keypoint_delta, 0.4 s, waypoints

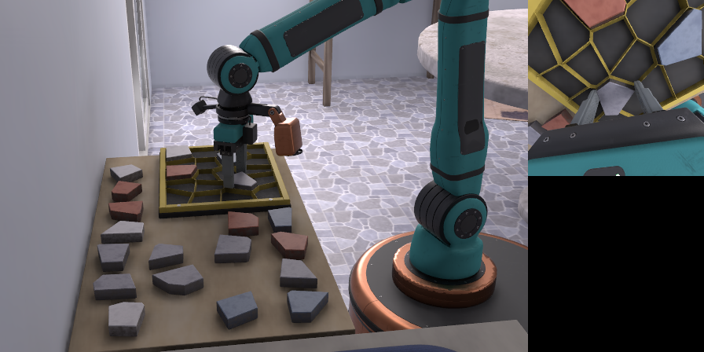R -64 586 1303, 0 100 0, 31 0 95, 63. Camera 1423, 0 41 91, 100 1 0

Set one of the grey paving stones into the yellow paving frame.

R499500499497501486504500515
